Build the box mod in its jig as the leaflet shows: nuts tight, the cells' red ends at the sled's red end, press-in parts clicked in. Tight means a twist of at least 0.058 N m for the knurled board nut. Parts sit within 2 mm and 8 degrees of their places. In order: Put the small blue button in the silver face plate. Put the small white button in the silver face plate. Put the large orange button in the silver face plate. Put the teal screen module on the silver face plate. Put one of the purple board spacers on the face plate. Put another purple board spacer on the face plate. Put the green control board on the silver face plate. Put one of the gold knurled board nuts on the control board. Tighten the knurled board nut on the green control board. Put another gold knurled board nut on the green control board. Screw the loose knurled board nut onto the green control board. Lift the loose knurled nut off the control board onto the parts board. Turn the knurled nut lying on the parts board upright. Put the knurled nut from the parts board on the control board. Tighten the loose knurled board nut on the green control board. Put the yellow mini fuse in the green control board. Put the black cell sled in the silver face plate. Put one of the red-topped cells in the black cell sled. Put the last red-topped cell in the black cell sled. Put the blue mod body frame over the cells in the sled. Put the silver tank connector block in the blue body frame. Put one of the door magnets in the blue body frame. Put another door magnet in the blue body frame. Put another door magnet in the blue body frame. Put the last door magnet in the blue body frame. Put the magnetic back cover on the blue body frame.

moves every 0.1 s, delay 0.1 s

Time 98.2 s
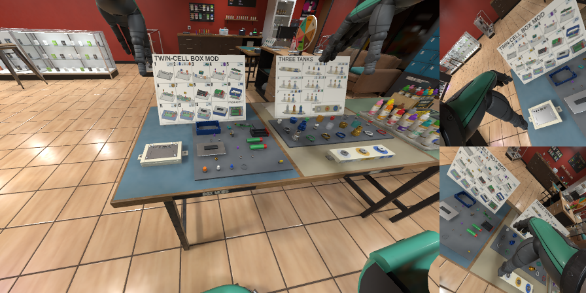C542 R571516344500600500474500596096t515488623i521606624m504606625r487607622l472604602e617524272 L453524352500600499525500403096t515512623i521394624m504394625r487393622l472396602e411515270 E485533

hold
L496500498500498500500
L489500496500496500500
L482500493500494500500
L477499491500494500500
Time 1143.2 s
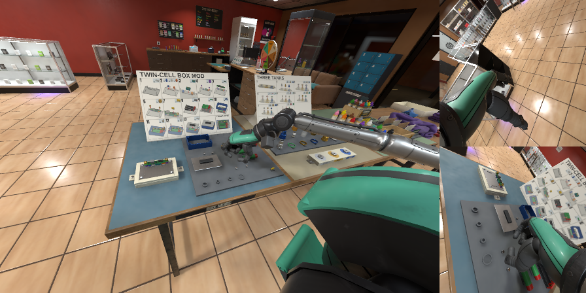C536 R523584351496600504408495538010t517529606i518565607m506543574r490540566l479539560e612531290 L366524246500600499595500470096t515512623i521394624m504394625r487393622l472396602e391525170 E460530

R556505504498467500500
R556506504498466501500e500511501
R553507503498468501500
R546507502498472500500
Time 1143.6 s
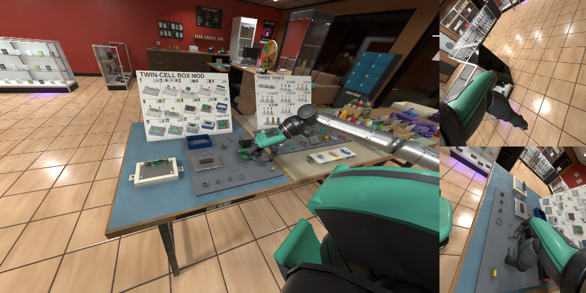C536 R546586352494600502400494493010t517529606i518565607m506543574r490540566l479539560e614534285 L366524246500600499595500470096t515512623i521394624m504394625r487393622l472396602e391525170 E460530

R535508502498478499500
R524508502499485499500
R513507501499491499500
R506504500
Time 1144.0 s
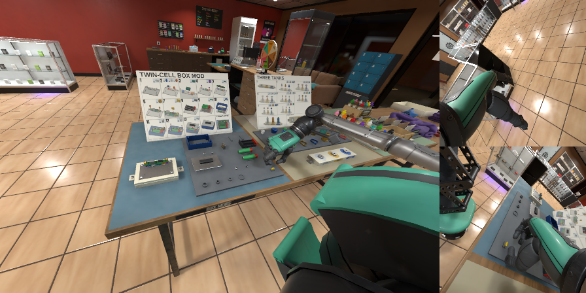C536 R559589353494600500406494466010t517529606i518565607m506543574r490540566l479539560e613535288 L366524246500600499595500470096t515512623i521394624m504394625r487393622l472396602e391525169 E460530

hold
hold
hold
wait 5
R498504498
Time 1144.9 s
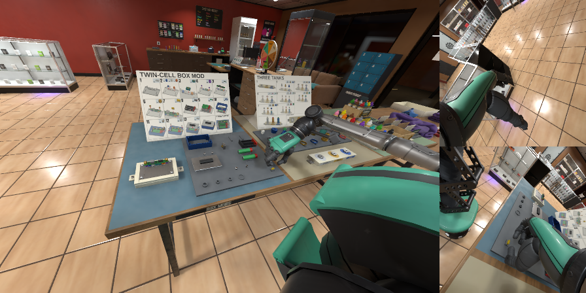C536 R560590353495600499407495464010t517529606i518565607m506543574r490540566l479539560e612535289 L366524246500600499595500470096t515512623i521394624m504394625r487393622l472396602e391525170 E460530

R496508496t500502500i500498500
R496510497r500500499l500500499
R498508498r499500500
R500505499r500500499
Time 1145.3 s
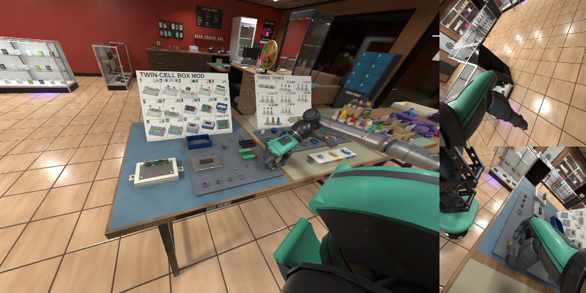C536 R559593352495600499407495464008t518531606i518564607m506543574r490540566l478539560e612535289 L366524246500600499595500470096t515512623i521394624m504394625r487393622l472396602e391525170 E460530

Rt500503499i500497499m500500497r500500498l501501498
Rt500499500i500499500m500500501r501500500l501500500
Rt500502499i500497499m500500499r500500499l500500499
Rt500503501i500496501m500500502r500500502l500500501
Rl500500501
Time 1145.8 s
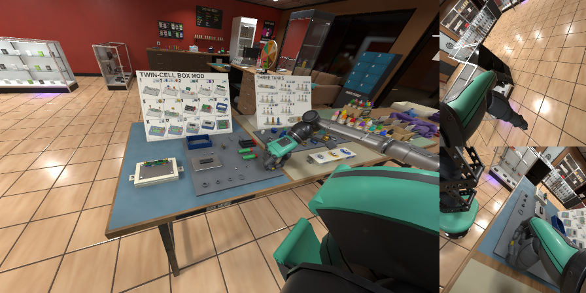C536 R559594352495600499407495464005t518532606i518562607m506543573r490540565l479539558e612535289 L366524246500600499595500470096t515512623i521394624m504394625r487393622l472396602e391525170 E460530

Rt500503501i500496501
Rt500502500i501495500
Rt500501500i500499500
Rt500500498i500498498r500500499
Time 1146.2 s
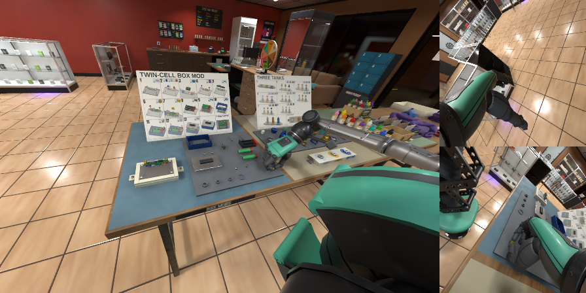C536 R559594352495600499407495464000t518535607i518558609m506543574r490540566l479539559e612535289 L366524246500600499595500470096t515512623i521394624m504394625r487393622l472396602e391525170 E460530

Rt501502497i501496497m500500497r500500497l500500497
Rl501500497
Rt500503499m500500497r500500497
R500500500i500496499m500500497r500500497l501501498
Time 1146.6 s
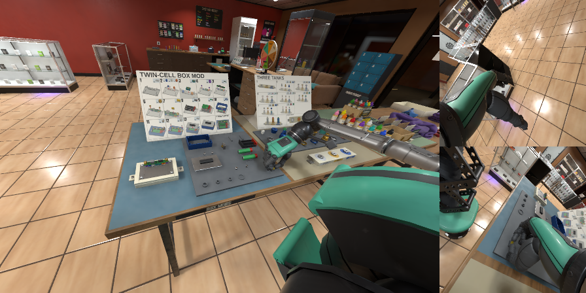C536 R559594352495600499407495464000t518535605i519557607m506543572r490540564l479539557e612535289 L366524246500600499595500470096t515512623i521394624m504394625r487393622l472396602e391525170 E460530

Rt500504499m500500497r500500497l500500498
Rm500500497r500500497l500500498
R500500500i501496498m500500497r500500497l500500498
R500497500
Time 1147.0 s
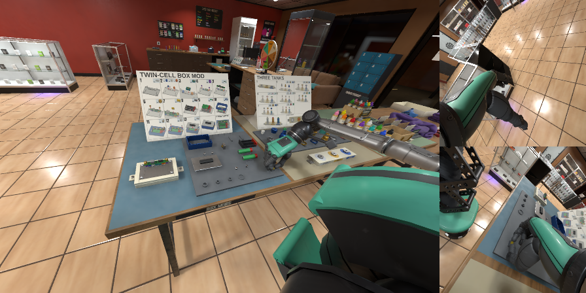C536 R559594352495600499407495464000t518535606i518556608m506543568r490540561l479539555e612535289 L366524246500600499595500470096t515512623i521394624m504394625r487393622l472396602e391525170 E460530

R500493500m500500497r500501498l500501498
R500493500
R498495500
R490493500499501501500m500501499r499501499l500501499
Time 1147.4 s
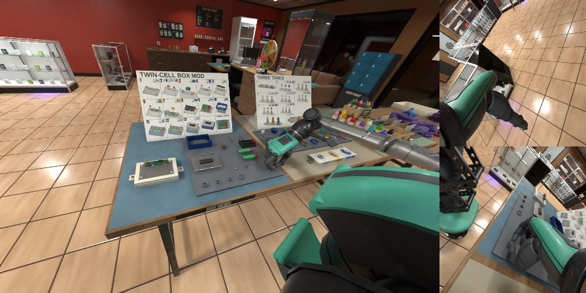C536 R559592352495600499407495464000t518535606i519556608m506543565r490541558l479540553e613535289 L366524246500600499595500470096t515512623i521394624m504394625r487393622l472396602e391525169 E460530

R479490499499501502500
R465488499499500502500
R454489498500500502500r500502499
R448490497500500502500
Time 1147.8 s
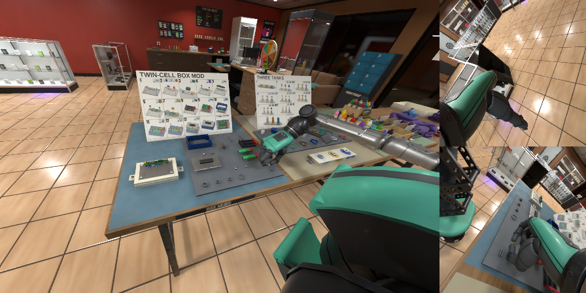C536 R550588352493600498407493465000t518535606i519556608m506544564r490541557l478541552e611535291 L366524246500600499595500470096t515512623i521394624m504394625r487393622l472396602e391525170 E460530

R448491497499500502500
R448493498499500503500
R448494498
R448494497500500502500
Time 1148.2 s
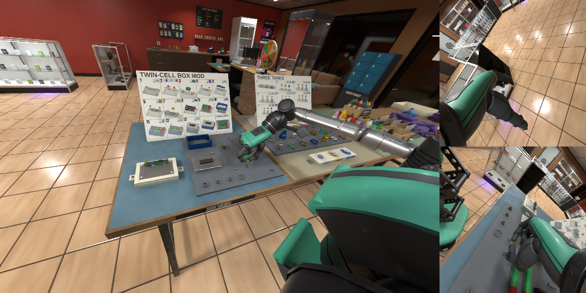C536 R529585350490599496407490465000t518535606i519556608m506544564r490543557l478541552e607535300 L366524246500600499595500470096t515512623i521394624m504394625r487393622l472396602e391525170 E460530

R447495497500500502500
R447496497499500503500
R448496498
R448496498500500503500
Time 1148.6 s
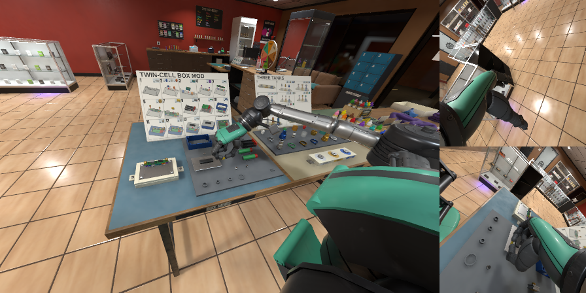C536 R507583349488599495407487465000t518535606i519556608m506544564r490543557l478541552e598535311 L366524246500600499595500470096t515512623i521394624m504394625r487393622l472396602e391525170 E460530

R448496498
R447497497500500502500
R447498497500501502500e466500523
R447500497500501503500e465498521
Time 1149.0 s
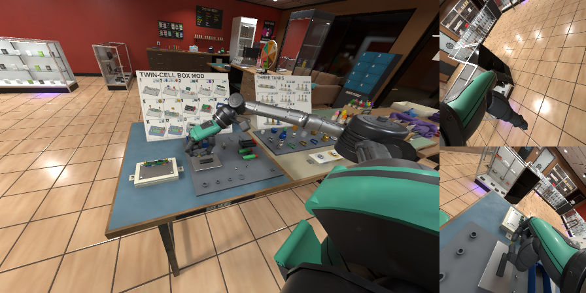C536 R482581347485599494408484465000t518535606i519556608m506544564r490543557l478541552e582536324 L366524246500600499595500470096t515512623i521394624m504394625r487393622l472396602e391525170 E460530

R449500498500500503500
R455502499500500503500
R462503499
R473505499500500502500
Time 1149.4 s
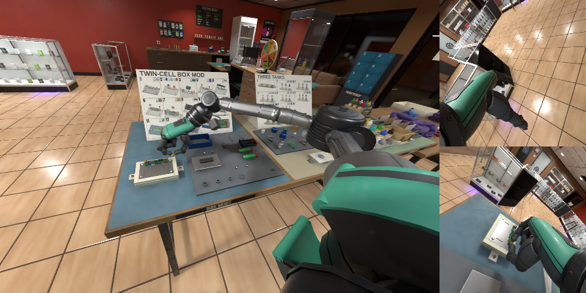C536 R462581346482598493408481465000t518535606i519556608m506544564r490543557l478541552e568535330 L366523246500600499595500470096t515512623i521394624m504394625r487393622l472396602e391525170 E460530

R483506499500500502500
R493504500
R498501501500501501500
hold
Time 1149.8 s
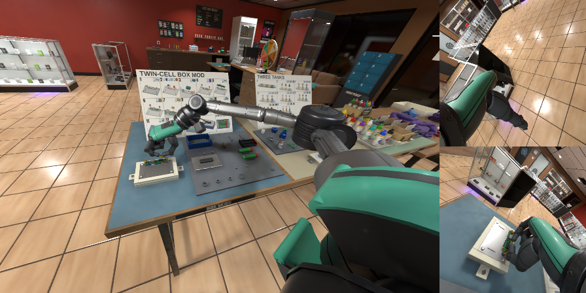C536 R455583345481598493409479465000t518535606i519556608m506544564r490543557l478541552e564537331 L366523246500600499595500470096t515512623i521394624m504394625r487393622l472396602e391525170 E460530

hold
hold
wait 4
R500500500498499499500
R499502499495499498500
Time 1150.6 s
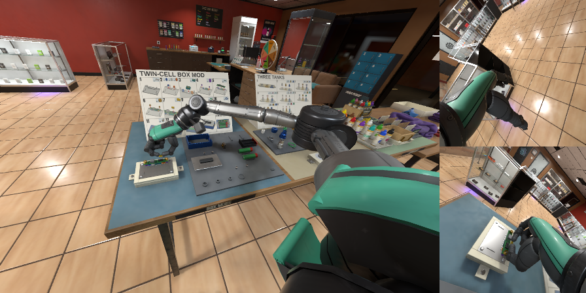C536 R455583345480598493408479466000t518535606i519556608m506544564r490543557l478541552e564537331 L366523246500600499595500470096t515512623i521394624m504394625r487393622l472396602e391525170 E460530

R498503499495499498500
R499503500497500499500
hold
R501501500
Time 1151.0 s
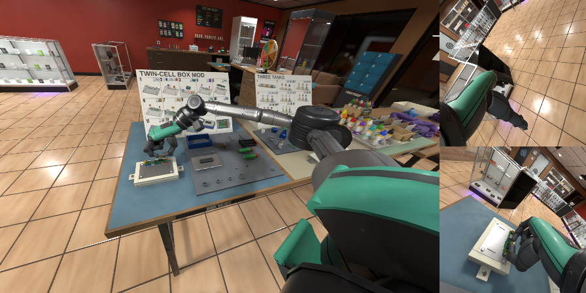C536 R455584345482598487408479466000t518535606i519556608m506544564r490543557l478541552e562537331 L366523246500600499595500470096t515512623i521394624m504394625r487393622l472396602e391525170 E460530

R500501500
R500502500
R500502500
R500502499
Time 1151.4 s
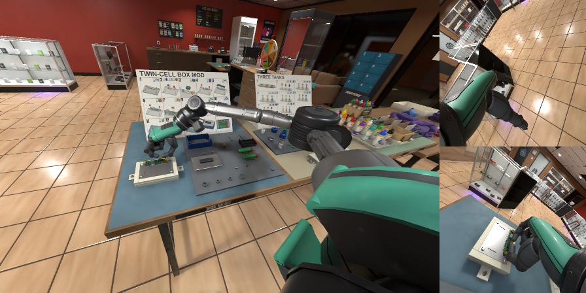C536 R455585345482598487408479466000t518535606i519556608m506544564r490543557l478541552e562538331 L366523246500600499595500470096t515512623i521394624m504394625r487393622l472396602e391525170 E460530

R500502499
R500502500
hold
R500499500
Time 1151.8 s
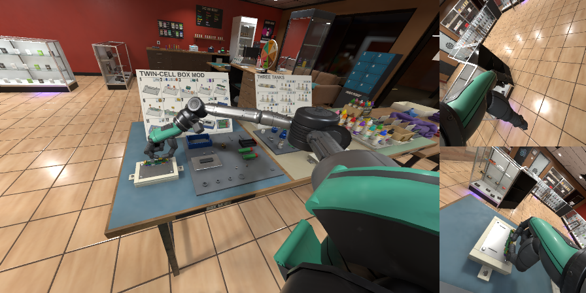C536 R455586345482598487408479466000t518535606i519556608m506544564r490543557l478541552e562538331 L366523246500600499595500470096t515512623i521394624m504394625r487393622l472396602e391525170 E460530

hold
Rt502504499
hold
hold
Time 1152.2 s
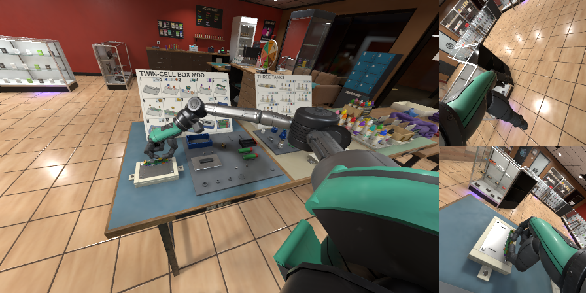C536 R455585345482598487408479466000t518535606i519556608m506544564r490543557l478541552e562538331 L366523246500600499595500470096t515512623i521394624m504394625r487393622l472396602e391525170 E460530

hold
R501500500
hold
R501500500500500499500
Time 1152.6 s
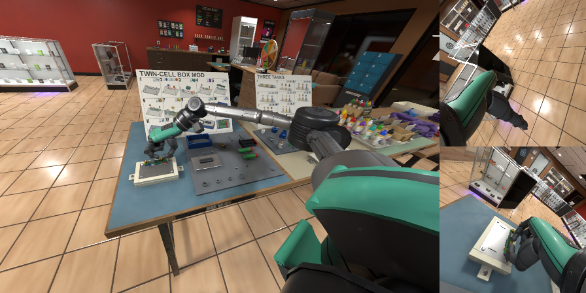C536 R455585345482598487408479466000t519535607i519557608m506544564r490543557l478541552e562538331 L366523246500600499595500470096t515512623i521394624m504394625r487393622l472396602e391525170 E460530

R501501500501500497500
R501501500501500496500
R500500499502500494500
R499501499503500492500
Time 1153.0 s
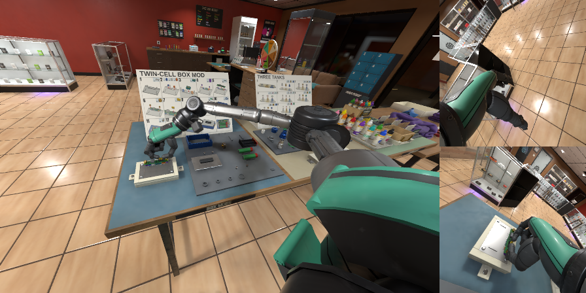C536 R455586345486598488407483466000t519536607i519557608m506544564r490543557l478541552e560537332 L366523246500600499595500470096t515512623i521394624m504394625r487393622l472396602e391525170 E460530

R499501499503500492500
R499501499502500493500
hold
hold
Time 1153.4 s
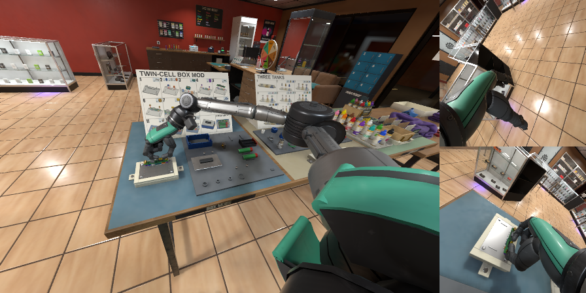C536 R455586345497600492406494466000t519535607i519557608m506544564r490543557l478541552e557535333 L366523246500600499595500470096t515512623i521394624m504394625r487393622l472396602e391525170 E460530

R500503500
R500505500t500508496i501492495m500500501r500499501l500500501
R500506500t501513492i503487492
R500507500t501517491i503485491
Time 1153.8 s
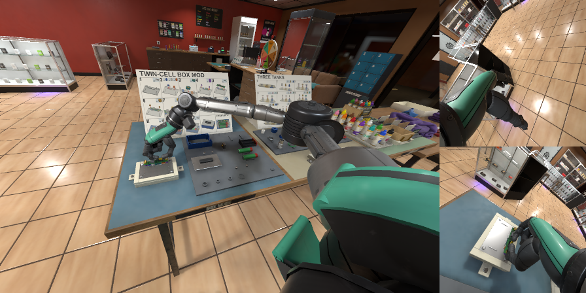C536 R455586345497600492406494466000t519535606i519556607m506544564r490543557l478541552e556535333 L366523246500600499595500470096t515512623i521394624m504394625r487393622l472396602e391525170 E460530

R500508500m500501499r500501499l500500499
R500510500
Rt501516491
hold
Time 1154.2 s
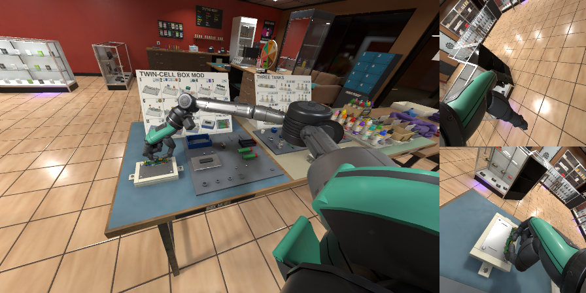C536 R454587345496600492406494466001t519535606i519556607m506545564r490543557l478541552e556535333 L366523246500600499595500470096t515512623i521394624m504394625r487393622l472396602e391525170 E460530

hold
R501504499
R501501499t501513494i502488494m500500499
R501500500t500504498i500496498m500500499
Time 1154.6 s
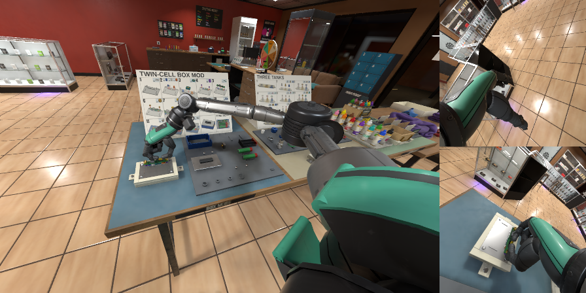C536 R455587345497600492406494466001t519535606i519556607m506545564r490543557l478541551e556535333 L366523246500600499595500470096t515512623i521394624m504394625r487393622l472396602e391525170 E460530

Rt500499500i500500499m500500501
Rt500498500i500501500m500500501
Rt500497501i500502500
R500500500t500497500i500503500
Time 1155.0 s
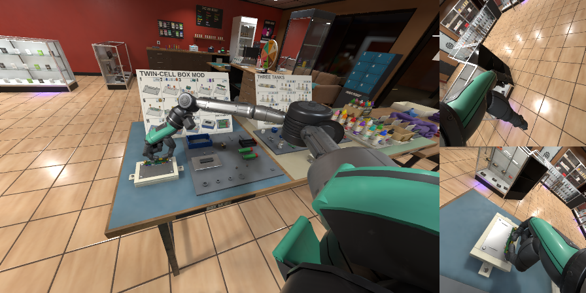C536 R455586345497600492406495466002t519534606i519557607m506545564r490543557l478541551e557535332 L366523246500600499595500470096t515512623i521394624m504394625r487393622l472396602e391525170 E460530

Rt500495500i500504500
hold
Rt500496500
Rt501497501
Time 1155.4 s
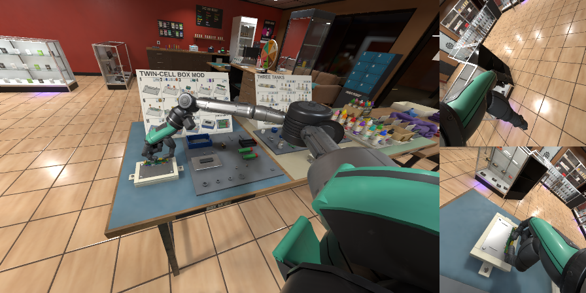C536 R455586345497600492406494466008t518530605i519561607m506545564r490543557l478541551e557535332 L366523246500600499595500470096t515512623i521394624m504394625r487393622l472396602e391525170 E460530

hold
hold
R500487500
R500475500
R500478500t499501500i499501500m500499503r500499502l500500501
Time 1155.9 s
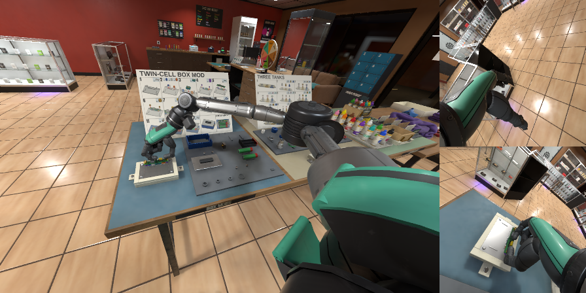C536 R455585345497600492406495466011t519528606i519561607m506545564r490543557l478541551e557535332 L366523246500600499595500470096t515512623i521394624m504394625r487393622l472396602e391525170 E460530

Rt499503500m500499505r500500504l501497503
Ri499502500m500500506r500498506l501498505
R500500500t499501500m500500506r500499503l501499503
Ri500501501m500500502r500500502l500500502
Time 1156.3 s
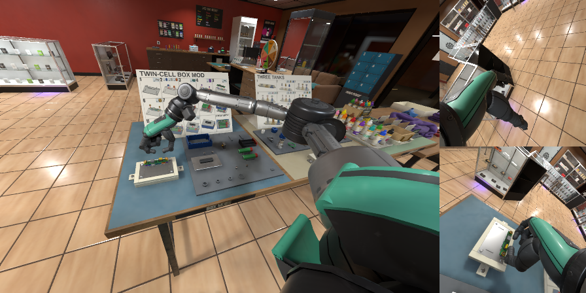C536 R455580345497600492406494466009t519530606i518563607m506544568r490542560l478539554e557533333 L366523246500600499595500470096t515512623i521394624m504394625r487393622l472396602e391525170 E460530

Rt500497504i499504506m500500502r500500502l500500502
Rt500486514i497517515m500500502
Rt500474518i497532516m500500503r500499503
Rt498465512i499535508l501500502
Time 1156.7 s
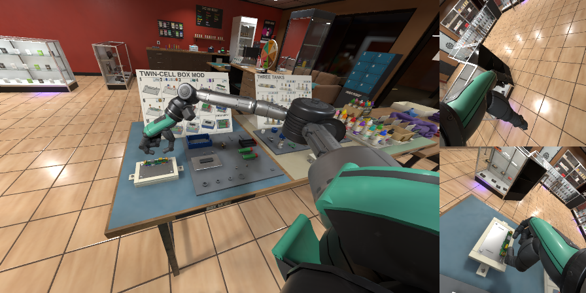C536 R455580345497600492406494466023t518522616i515575620m506544573r490541564l478539557e557533332 L366523246500600499595500470096t515512623i521394624m504394625r487393622l472396602e391525170 E460530

Rt499471503
Rt498484498i501510498r500499501
Rl500500501
Rt498498499i500501500
